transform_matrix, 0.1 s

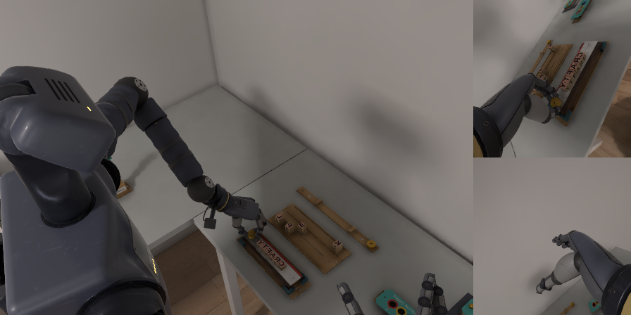R 417 -276 1306, 50 87 3, 85 -50 20, 96, tips 15 -12 123, 21 106 124, 4 106 125, -13 107 122, -28 104 102. L 408 232 866, 5 -1 -100, -92 38 -5, 16, tips 15 -31 124, 24 -63 126, 7 -61 125, -10 -41 57, -21 -41 52. Camera 145 -516 1878, 24 70 -67, 90 -42 -12
right matrix: -0.187 0.846 0.499 0.417 0.070 -0.495 0.866 -0.276 0.980 0.197 0.034 1.306; gripper: 0.096; thumb: 0.015 -0.012 0.123; index: 0.021 0.106 0.124; middle: 0.004 0.106 0.125; ring: -0.013 0.107 0.122; little: -0.028 0.104 0.102
left matrix: -0.380 -0.924 0.050 0.408 -0.925 0.380 -0.011 0.232 -0.009 -0.051 -0.999 0.866; gripper: 0.016; thumb: 0.015 -0.031 0.124; index: 0.024 -0.063 0.126; middle: 0.007 -0.061 0.125; ring: -0.010 -0.041 0.057; little: -0.021 -0.041 0.052

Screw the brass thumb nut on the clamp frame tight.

right matrix: -0.187 0.846 0.500 0.418 0.070 -0.496 0.865 -0.277 0.980 0.196 0.033 1.305
left matrix: -0.753 -0.658 0.033 0.408 -0.658 0.752 -0.038 0.231 0.000 -0.051 -0.999 0.865; gripper: 0.001; thumb: 0.016 -0.041 0.121; index: 0.023 -0.056 0.124; middle: 0.007 -0.057 0.123; ring: -0.010 -0.042 0.057; little: -0.021 -0.041 0.051
